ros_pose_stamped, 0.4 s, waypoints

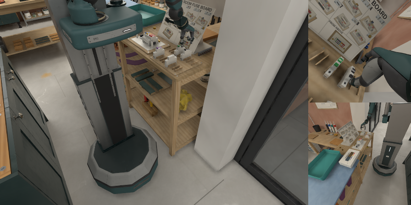R 51 551 971, 0 0 -100, 1 100 0, 38, tips 15 11 124, 15 83 125, 6 43 74. Base. Camera 833 -217 1486, -61 40 -68, 57 82 -3
pose: {position: {x: 0.0507, y: 0.5508, z: 0.9710}, orientation: {x: -0.005, y: -1.000, z: 0.001, w: 0.000}}
gripper: {position: 0.0377}
thumb: {thumb_x: 0.0155, thumb_y: 0.0105, thumb_z: 0.1242}
index: {index_x: 0.0154, index_y: 0.0830, index_z: 0.1254}
middle: {middle_x: 0.0060, middle_y: 0.0433, middle_z: 0.0742}
base: {forward: 0.0000, left: 0.0000, turn_left: 0.000}

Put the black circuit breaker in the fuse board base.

pose: {position: {x: 0.0516, y: 0.5496, z: 0.9519}, orientation: {x: -0.006, y: -1.000, z: -0.001, w: -0.001}}
gripper: {position: 0.0364}
thumb: {thumb_x: 0.0155, thumb_y: 0.0131, thumb_z: 0.1243}
index: {index_x: 0.0155, index_y: 0.0804, index_z: 0.1254}
middle: {middle_x: 0.0061, middle_y: 0.0432, middle_z: 0.0737}
base: {forward: 0.0008, left: 0.0000, turn_left: -0.001}
